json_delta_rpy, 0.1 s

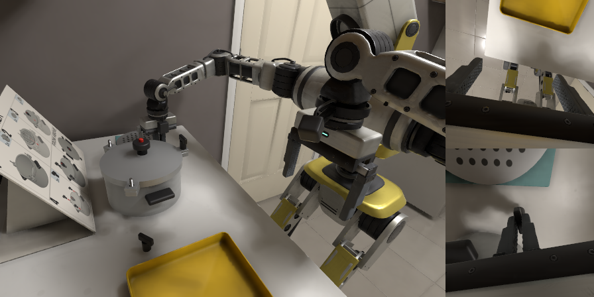R 395 -437 57, 0 0 -100, -99 -11 0, 9. L 320 130 254, 0 0 -100, 0 -100 0, 110. Base. Camera 638 317 501, -49 -72 -49, -85 52 7

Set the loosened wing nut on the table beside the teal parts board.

{"right": {"position": {"x": 0.0, "y": -0.6, "z": -4.2}, "grip": 0.00}}
